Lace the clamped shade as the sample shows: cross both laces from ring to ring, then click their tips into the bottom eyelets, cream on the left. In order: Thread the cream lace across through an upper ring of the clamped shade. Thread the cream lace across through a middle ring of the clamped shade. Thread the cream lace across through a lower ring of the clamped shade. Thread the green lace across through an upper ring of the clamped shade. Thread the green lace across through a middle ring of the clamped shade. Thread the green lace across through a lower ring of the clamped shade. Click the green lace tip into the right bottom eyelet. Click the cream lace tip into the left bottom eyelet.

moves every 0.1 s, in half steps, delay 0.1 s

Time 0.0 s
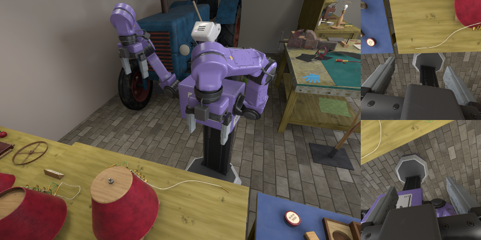C537 R444576435500600500416500554094e443566506 L511592350500600500416500554094e564567407

hold
B500500502
B500500507
B500500515
B500500524
B500500532
L504500498 B500500539
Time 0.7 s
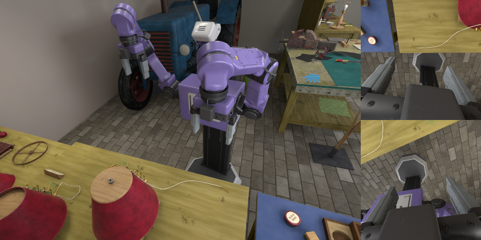C537 R446576432500600500414500551094e443566503 L516592349500600500414500551094e567567408

R502500498 B500500546
B500500552
B500500559
L502500500 B500500565
B500500571
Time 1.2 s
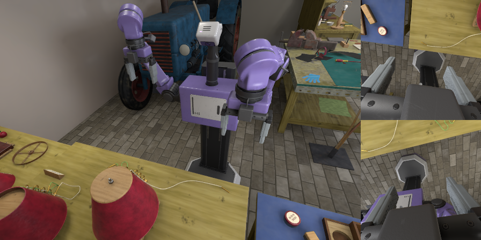C537 R456576418500600500407500536094e441566487 L539592347500600500407500537094e580567414

B500500575
R502500500 L502500502 B500500579
B500500583
B500500586
R502498500 B500500588
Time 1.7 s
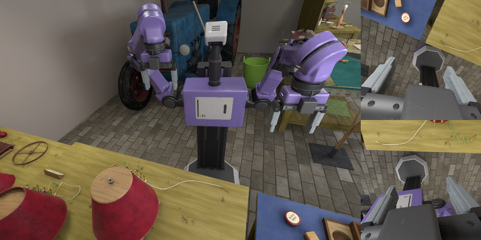C537 R474576401500600500401500514094e444566462 L572592352500600500401500514094e597567428

B500500590
B500500591
R500500502 B500500592
B500500591
L500498502 B500500590
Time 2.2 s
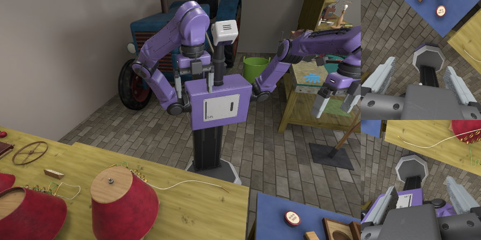C537 R507576385500600500402500479094e457566435 L615592372500600500402500480094e612567450

B500500587
B500500585
B500500582
B500500578
B500500573
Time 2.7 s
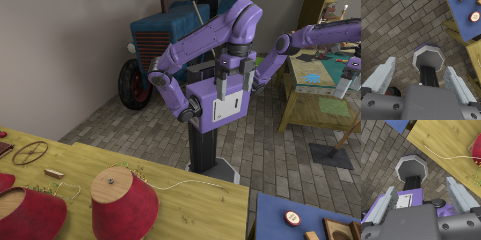C537 R539576381500600500413500451094e476566413 L646592400500600500413500451094e620567474

B500500568
B500500562
L498500498 B500500556
R498500500 B500500549
B500500543
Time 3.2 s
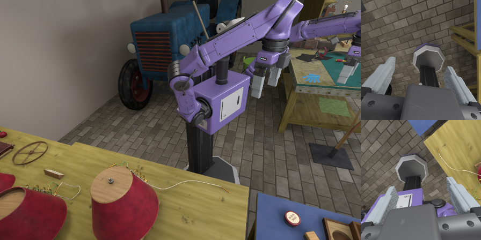C537 R564576384500600500426500432094e495566401 L663592428500600500426500432094e620567494

B500500536
B500500528
R498500498 B500500520
L498500498 B500500512
R496500498 L498500496 B498500505
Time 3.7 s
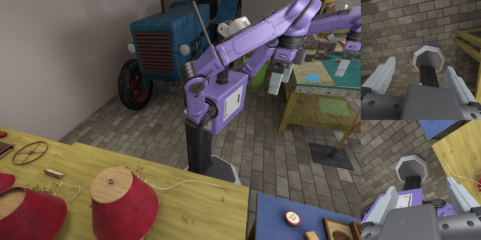C537 R575576388500600500435500424094e505566397 L669592443500600500435500424094e619567504

B490500500
B476500499
B460500500
B448500500
B440500500
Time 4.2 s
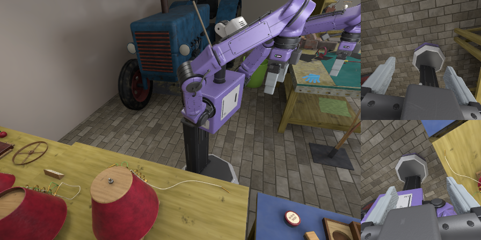C537 R571577392500600501436500423094e499566402 L664593448499600500436500424094e613567509

B437500500
B438500501
B445500501
B456500501
B470500500
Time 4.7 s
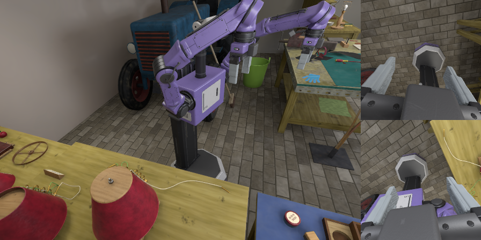C537 R548576412500600500436500423094e476566421 L642592467500600500436500423094e590567529

B485500500
B496500496
B501500490
B501500480
B501500471
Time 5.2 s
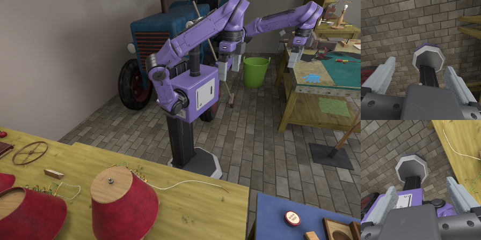C537 R540576418500600500435500424094e469566427 L634592473500600500435500424094e584567533

B500500462
R494498500 L496498498 B500500454
L500500496 B500500446
B500500439
B500500433
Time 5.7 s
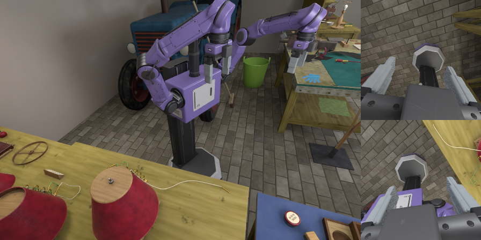C537 R528576414500600500427500432094e457566432 L628592458500600499427500432094e585567522

B500500428
L496498500 B500500423
R498500500 B500500418
B500500415
B500500412
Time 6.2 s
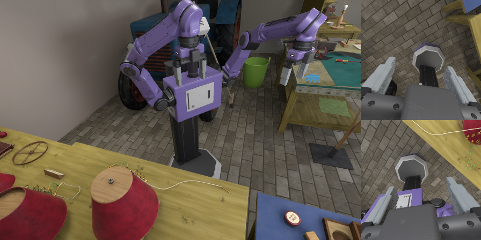C537 R499576411500600500411500455094e437566446 L607592425500600500411500455094e584567500

B500500411
B500500409
B500500410
L500500500 B500500411
B500500413
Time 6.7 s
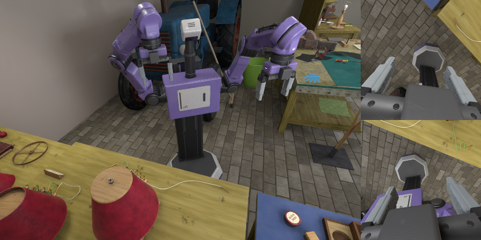C537 R470576415500600500402500481094e419566469 L577592399500600500402500481094e575567475

B500500416
B500500420
B500500424
B500500429
B500500436
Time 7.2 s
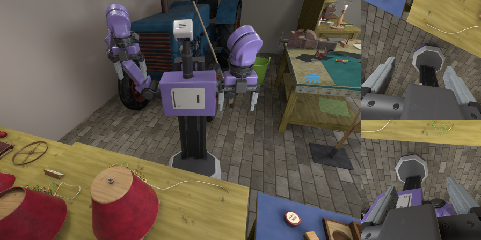C537 R439576431500600500401500513094e408566495 L536592382500600500401500513094e560567456

B500500443
L504500500 B500500450
B500500458
R502500498 B500500467
B500500475
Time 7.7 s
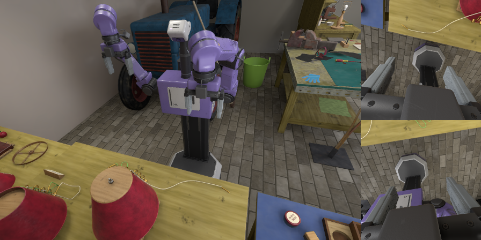C537 R425576443500600500405500531094e406566513 L511592377500600500405500531094e547567446

L502500500 B500500484
L504500500 B500500492
R502498500
hold
hold
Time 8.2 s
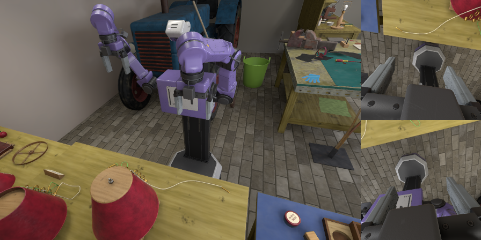C537 R420576448500600500407500537094e406566518 L503592377500600500407500537094e544567444

R500500500
hold
hold
hold
R504514488498506490460 L510526498500488500460
R505532474493512478460 L518556497500472500460
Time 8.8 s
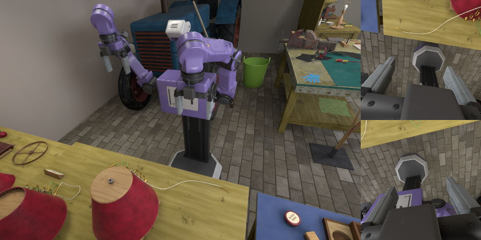C537 R420576448500600500407500537094e406566518 L503592377500600500407500537094e544567444

R505554456489520464460 L532596495500454500460
R504566444486526454462 L538620491500442500500
R506572434484530446500e403582485 L546638490500434500500
R510576430482532443500 L550646490500430500500
R510576426482534441500 L550648490500430500500
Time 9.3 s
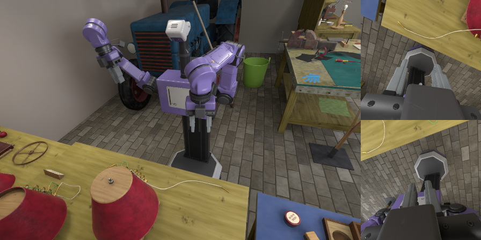C537 R422587439524597491417525549017e390577514 L509612376500600500400500505046e549564449

R508576426482534441500 L550650490500434500500
R506576426482534439500 L548648490498440500500
R506576426480534441500 L550648490498446500500
R503578424480534441500 L548648492498450500500
R503578422480534441500 L548646492500452500500e489522456
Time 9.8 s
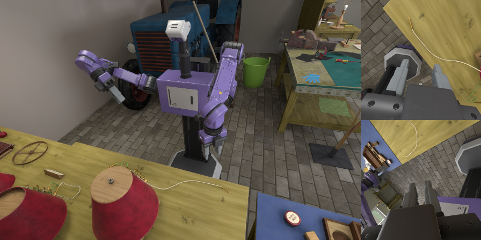C537 R423603423558575469451563560017e375595516 L520644374500600500409500458046e548564449

R501580420482534441500 L546640492500458500500
R499580418482534441500 L540630491500464500500
R497582418482534439500 L534614493498474500500
R495580420482534439500 L526598495498482498500
R493582420482534441500 L520578497500488498500
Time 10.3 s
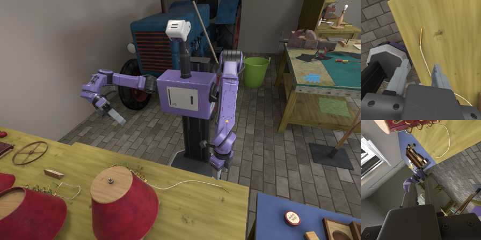C537 R424620406573540445498582557017e368611518 L529674372500600500426500432046e545570438

R491580420484534443500e487594472 L514560498500492500500
R493580422486532448500 L508536498
R495576424488528454500
R500568428489522464500
R504560434491516474500
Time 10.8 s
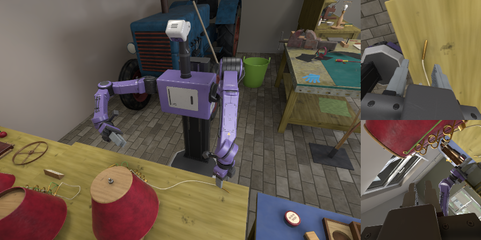C537 R423635390568506427540580544017e366630511 L532687371500600500431500428046e544575432

R506546444493512482500
R507534456498508488500
R505520474
R504510488500502496500
hold
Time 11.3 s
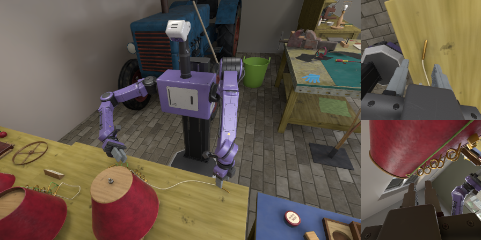C537 R423647377560492420557574535017e369643502 L532687371500600500431500428046e544575432

hold
hold
R502500500 L498510498500498500476
R504500498500498500500 L496522498500494500500
R504500496 L494536498500492500500
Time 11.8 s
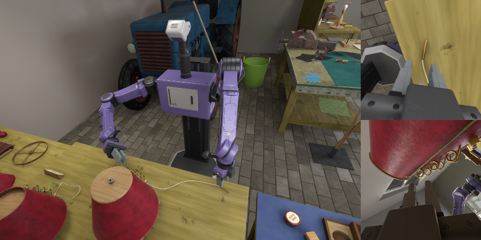C537 R424647377559491420558574535017e370644502 L532687371500600500431500428022e544575432

R504502494 L494542496500492500500
L496540498
L498534498
L500524500
L500516500
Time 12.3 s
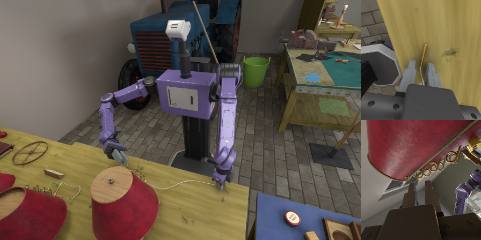C537 R424648376560491420558574535017e370644501 L531695371500600500434500425022e542579428

hold
L500504502500500500478
R500500498
hold
hold
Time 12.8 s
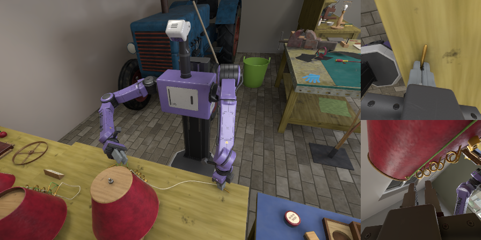C537 R424647376560491420558574535017e370644501 L531696371500600500434500425005e542580427

L500502500
L498492500500504500500
L492478500500512498500
L478454501498526498500
L464436501496542498500
L446426502492560496500
L432424500488574494500
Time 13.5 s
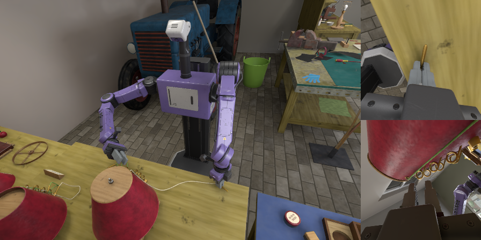C537 R424648376560491420558574535017e370644501 L529692371500600499428500431005e541577430

L418430497480580491500
L410436495474582491500e485472545
L404440495470580491500e483476543
L402442495470580491500
L400442495468580491500
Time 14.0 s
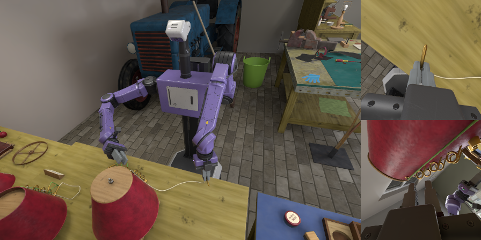C537 R424647376560491420558574535017e370644501 L513676370502599485402499480005e539570440

L398444495468580491500
L398442495468580489500
L400444497468578487500
L406446497469572481500
L414450497469566473500
